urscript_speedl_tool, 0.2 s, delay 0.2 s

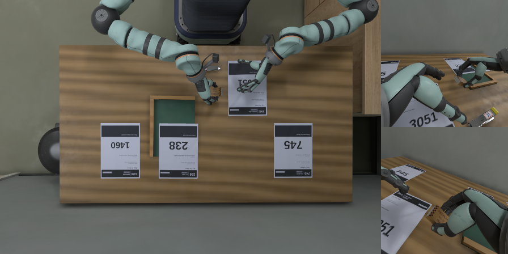R 110 1234 115, 51 86 0, 1 0 -100, 27, tips 13 18 105, 17 58 105, 3 58 105. L 195 1195 170, -79 61 0, 0 1 100, 81, tips 13 11 103, 17 -87 105, 3 -89 106. Base. Camera 1313, 2 100 -1, 100 -2 0

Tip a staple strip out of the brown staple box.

speedl(in_tool([0.004, 0.000, 0.004, 0.00, 0.00, 0.00]), a=5) # right
rq_move(218) # right
set_thumb([0.000, 0.000, 0.000]) # right
set_index([0.000, 0.000, 0.000]) # right
set_middle([0.000, 0.000, 0.000]) # right
speedl(in_tool([0.004, -0.001, -0.002, 0.00, 0.00, 0.00]), a=5) # left
rq_move(0) # left
set_thumb([0.000, 0.000, 0.000]) # left
set_index([0.000, 0.000, 0.000]) # left
set_middle([0.000, 0.000, 0.000]) # left
set_base([0.000, 0.000, 0.00])
